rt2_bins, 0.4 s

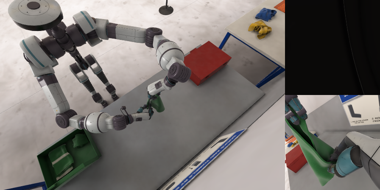R 736 225 1041, -43 75 -50, 87 49 0, 0, tips 21 45 154, 30 65 156, 6 64 154. L 751 272 1205, 0 2 -100, 33 95 2, 0, tips 19 -47 154, 30 -63 155, 6 -61 154. Base. Camera 1030 35 1988, -38 20 -90, 59 80 -7

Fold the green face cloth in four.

0 134 113 129 112 115 99 255 128 128 128 128 128 128 128 128 128 145 120 126 125 131 163 255 128 128 128 128 128 128 128 128 128 128 128 128
